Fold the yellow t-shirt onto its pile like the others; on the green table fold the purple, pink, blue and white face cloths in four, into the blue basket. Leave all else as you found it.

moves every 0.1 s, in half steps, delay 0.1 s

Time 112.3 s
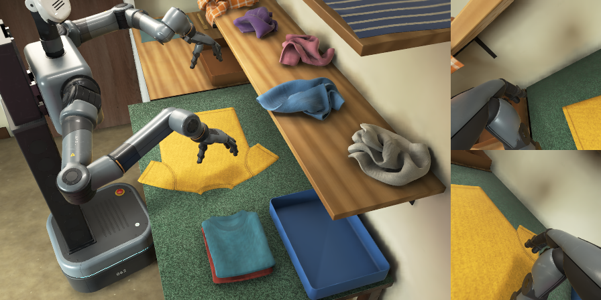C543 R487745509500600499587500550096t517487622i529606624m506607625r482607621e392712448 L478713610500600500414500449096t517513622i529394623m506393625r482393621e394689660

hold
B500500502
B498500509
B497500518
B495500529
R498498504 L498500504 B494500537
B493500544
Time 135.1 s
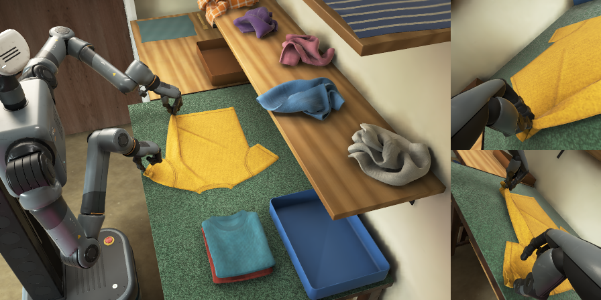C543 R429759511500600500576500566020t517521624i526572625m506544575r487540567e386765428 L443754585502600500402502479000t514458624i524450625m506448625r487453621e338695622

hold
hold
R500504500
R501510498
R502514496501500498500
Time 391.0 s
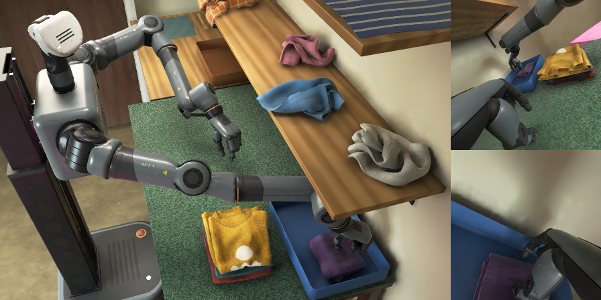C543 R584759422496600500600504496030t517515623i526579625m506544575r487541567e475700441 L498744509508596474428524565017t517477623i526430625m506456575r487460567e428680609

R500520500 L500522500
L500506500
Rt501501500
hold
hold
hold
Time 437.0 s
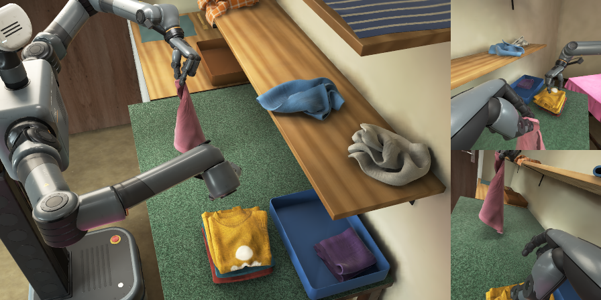C543 R491721450480596518541491591037t517510624i527582625m506543575r487540566e413668383 L463682529483581445410509542000t514463624i524449625m506455564r486457556e374652614

L503504503486494507500
L504504502486492507500
L502504501486492507500
L502504501487494505500
L502502501487494505500
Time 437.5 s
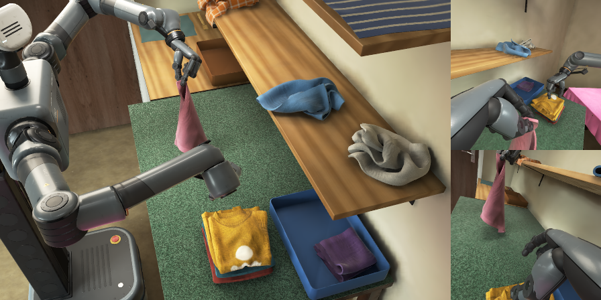C543 R491721450479596518541491591037t517510624i527582625m506543575r487540566e413668383 L464682529481572433406508534000t514463624i524449625m506455564r486457556e373654615

L502502501486492507500
L502504501486492507500
L502504501486494507500
L501502503487494505500
L501504503487492505500
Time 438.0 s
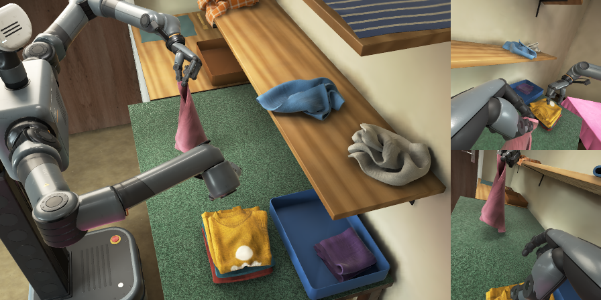C543 R491721450480596518541491591037t517510624i527582625m506543575r487540566e413668383 L464683529482561423404506527000t514463624i524449625m506455564r486457556e372657617

L502504501488492508500
L502504501488494508500
L502504501489494506500
L502502501490494504500
L500502500490496504500
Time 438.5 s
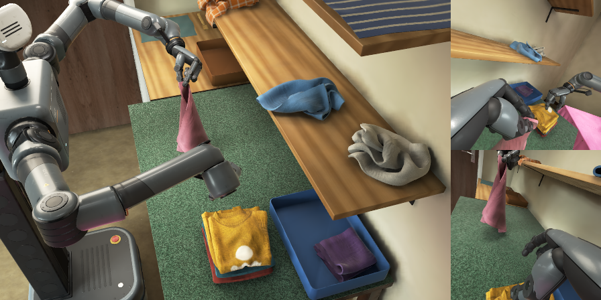C543 R491721450480596518541491591037t517510624i527582625m506543575r487540566e413668383 L465684529484551416402502520000t514463624i524449625m506455564r486457556e370659618

L500502500492496503500
L500502500492496503500
L500502500495496502500
L500502500495498502500
L500500500
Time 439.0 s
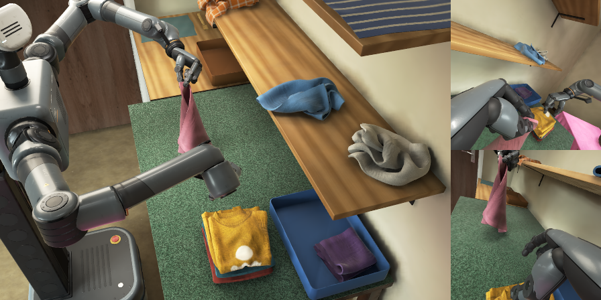C543 R491721450480596518541491591037t517510624i527582625m506543575r487540566e413668383 L465684529486544411401501516000t514463624i524449625m506455564r486457556e369660618

hold
hold
L500500500500498500500
hold
hold
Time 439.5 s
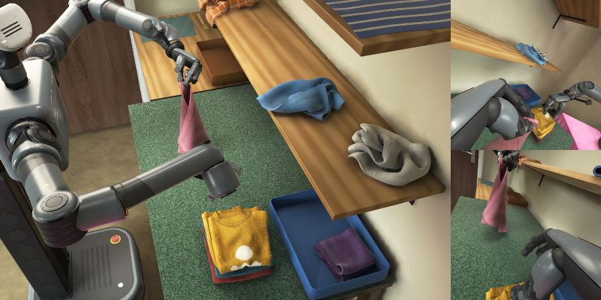C543 R491721450480596518541491591037t517510624i527582625m506543575r487540566e413668383 L465684529486542410401500515000t514463624i524449625m506455564r486457556e369661618

hold
hold
L498500499
hold
hold
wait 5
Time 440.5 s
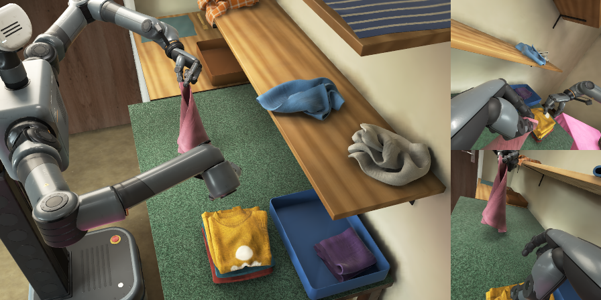C543 R491721450480596518541491591037t517510624i527582625m506543575r487540566e413668383 L465684529486542410401500515000t514463624i524449625m506455564r486457556e369661618

hold
hold
hold
hold
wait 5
R495502502499500497500t500502500i500499500 L501504498
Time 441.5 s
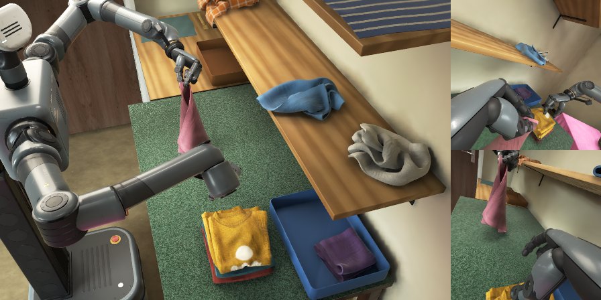C543 R491721450480596518541491591037t517510624i527582625m506543575r487540566e413668383 L465684529486542410401500515000t514463624i524449625m506455564r486457556e369661618

R490504503t500506500i500495500 L502508496
R485506505500498496500 L500510496
R482508508499496493500i500495500 L501512492
R477510510497496490500t500503500i500496500 L502516490
R474512511496496490500t500499500i500499500 L503520488
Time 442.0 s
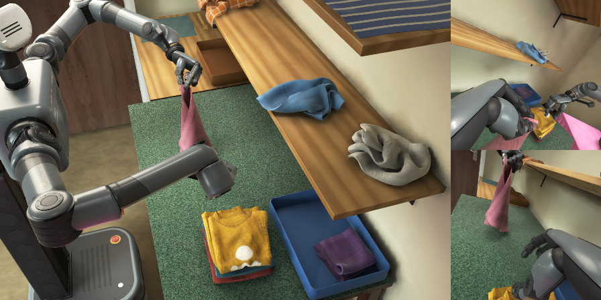C543 R488722451483597517539491592029t517515624i526578625m506543575r487540566e410666382 L466687528486542410401500515000t514463624i524449625m506455564r486457556e370661618

R471512512496496490500t500504499i499495499 L503520486
R471512512497496490500t500501500i500499500 L503520486
R472512510497496490500t500504500i500496500 L504518484
R472512510496496490500t500500501i500502500 L505518483
R471512512496494488500 L505516483
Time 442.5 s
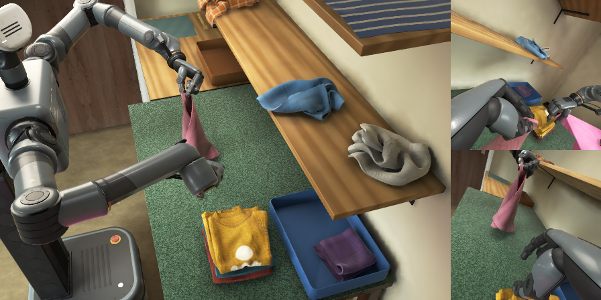C543 R481725454492599513535490593024t517518623i526574625m506543575r487540566e405661380 L467692524486542410401500515000t514463624i524449625m506455564r486457556e374663617

R469514511498494488500t500499500i500502500 L503514482
R470514509497496490500 L504514480
R471512512497496490500 L504514480
R471514512496496490500 L506514481
R472514510496496490500 L506514481
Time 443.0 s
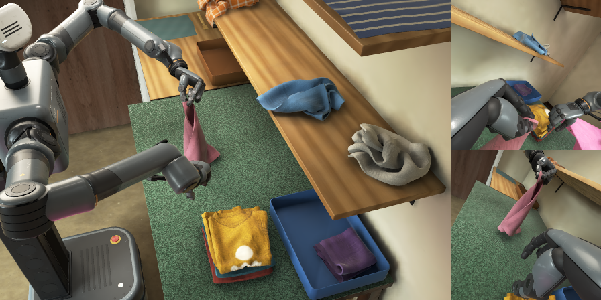C543 R473729457502599510529490595025t517518624i526575625m506543575r487540566e399656380 L468696519486542410401500515000t514463624i524449625m506455564r486457556e378664616

R471512512497496490500 L506510479
R471512512498496488500 L506510479
R472514510496496488500 L506510479
R472514510496496490500 L505510478
R475510509497496492500 L504506480
